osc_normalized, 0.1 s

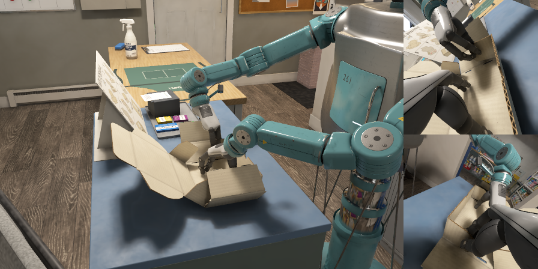R 516 -123 902, -17 1 -99, 3 100 0, 0, tips 17 37 124, 24 49 125, 4 49 124. L 540 0 866, 1 -2 -100, -50 86 -2, 96, tips 16 8 123, 21 -106 124, 4 -106 125. Base. Camera 808 801 1430, -23 -86 -45, -97 26 0

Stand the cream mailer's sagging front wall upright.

[0.024, 0.002, -0.024, -0.002, 0.072, 0.000, 1.00, 0.000, 0.000, 0.000, 0.000, 0.000, 0.000, 0.000, 0.000, 0.000, 0.000, 0.000, 0.000, 0.000, 0.000, 0.000, -0.99, 0.000, 0.000, 0.000, 0.000, 0.000, 0.000, 0.000, 0.000, 0.000, 0.000, 0.000, 0.000]
